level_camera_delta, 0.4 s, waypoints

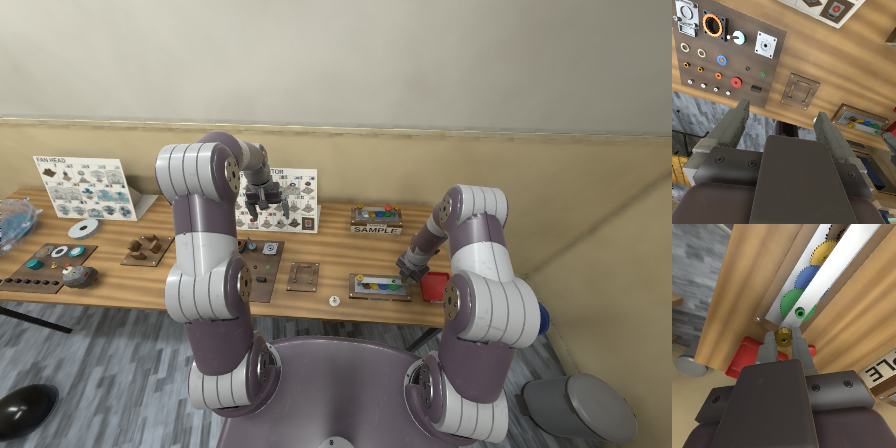R 258 767 378, 0 100 1, -64 -1 77, 23. L -216 555 504, 0 100 0, 100 0 9, 94. Base. Camera 861, 0 77 64, 100 0 0

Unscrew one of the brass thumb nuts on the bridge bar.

R499501500500611501515 L500500500 B500500500
